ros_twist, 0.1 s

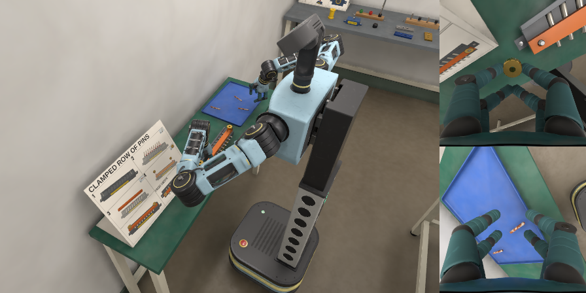R 382 -382 91, 31 -15 -94, -80 49 -34, 36, tips 19 -26 131, 19 26 131, -19 26 131, -19 -26 131. L 351 182 82, 0 0 -100, -47 -88 0, 22, tips 19 18 131, 19 -19 131, -19 -6 127, -19 6 127. Base. Camera -191 911 1134, 37 -59 -72, -85 -53 1

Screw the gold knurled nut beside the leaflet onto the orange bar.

right_twist: {linear: {x: 0.002, y: -0.004, z: -0.003}, angular: {x: 0.00, y: 0.00, z: 0.00}}
right_gripper: {position: 0.036}
right_thumb: {thumb_x: 0.000, thumb_y: 0.000, thumb_z: 0.000}
right_index: {index_x: 0.000, index_y: 0.000, index_z: 0.000}
right_middle: {middle_x: 0.000, middle_y: 0.000, middle_z: 0.000}
right_ring: {ring_x: 0.000, ring_y: 0.000, ring_z: 0.000}
left_twist: {linear: {x: 0.008, y: -0.146, z: -0.027}, angular: {x: -0.02, y: -0.02, z: 1.00}}
left_gripper: {position: 0.007}
left_thumb: {thumb_x: 0.000, thumb_y: 0.000, thumb_z: 0.000}
left_index: {index_x: 0.000, index_y: 0.000, index_z: 0.000}
left_middle: {middle_x: 0.000, middle_y: 0.000, middle_z: 0.000}
left_ring: {ring_x: 0.000, ring_y: 0.000, ring_z: 0.000}
cmd_vel: {linear: {x: 0.000, y: 0.000}, angular: {z: 0.00}}
